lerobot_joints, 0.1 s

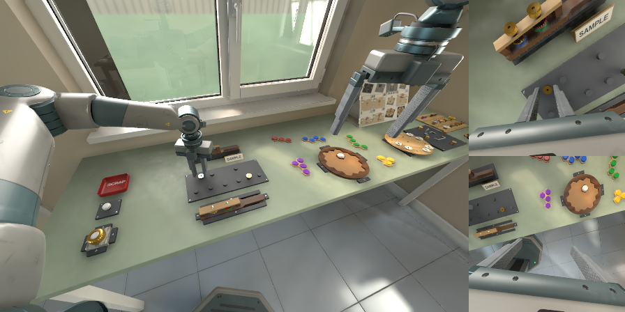R joints 124 51 -94 110 -62 104 -119, 501 -286 321, 0 0 -100, 0 -100 0, 128. L joints 100 39 -109 111 -87 75 68, 565 193 32, 0 0 -100, -3 -100 0, 35. Torso joints 568. Camera 138 7 540, 73 7 -68, 9 -100 0
{"right_j1.pos": 124.3, "right_j2.pos": 51.3, "right_j3.pos": -94.3, "right_j4.pos": 109.5, "right_j5.pos": -61.9, "right_j6.pos": 103.7, "right_j7.pos": -119.2, "right_grip.pos": 100, "left_j1.pos": 100.3, "left_j2.pos": 39.4, "left_j3.pos": -109.2, "left_j4.pos": 110.9, "left_j5.pos": -87.2, "left_j6.pos": 75.4, "left_j7.pos": 68.0, "left_grip.pos": 28, "t1.pos": 568.3}

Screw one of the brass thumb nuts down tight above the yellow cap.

{"right_j1.pos": 124.4, "right_j2.pos": 51.3, "right_j3.pos": -94.3, "right_j4.pos": 109.5, "right_j5.pos": -61.9, "right_j6.pos": 103.7, "right_j7.pos": -119.1, "right_grip.pos": 100, "left_j1.pos": 99.6, "left_j2.pos": 39.3, "left_j3.pos": -109.5, "left_j4.pos": 110.8, "left_j5.pos": -88.1, "left_j6.pos": 74.9, "left_j7.pos": 68.2, "left_grip.pos": 28, "t1.pos": 568.4}
